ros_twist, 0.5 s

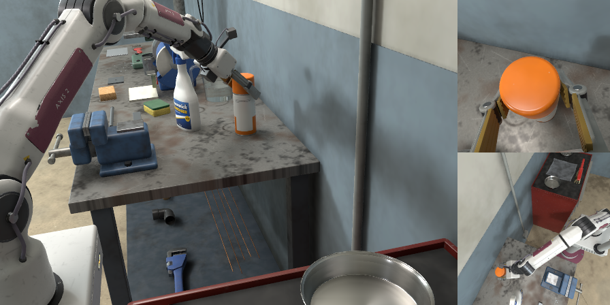R 575 620 129, 61 33 -72, 46 -89 -2, 64. Camera 283 -650 521, 16 90 -41, 98 -21 -8

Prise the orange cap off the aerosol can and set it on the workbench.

twist: {linear: {x: 0.025, y: -0.054, z: 0.004}, angular: {x: 0.41, y: 0.15, z: -0.45}}
gripper: {position: 0.058}
